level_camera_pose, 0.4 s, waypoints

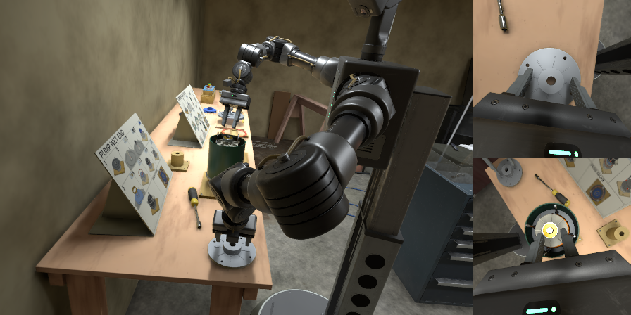R 4 320 1078, -16 88 -44, -94 0 35, 33. L 46 541 672, 4 89 45, 100 0 -9, 74. Base. Camera 575, 4 39 92, 99 -10 0
R501580520484588456406500535033 L511635418504589545600500491074 B500500500

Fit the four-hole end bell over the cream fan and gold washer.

R501587542487593466408501539022 L512639418504589545600500491042
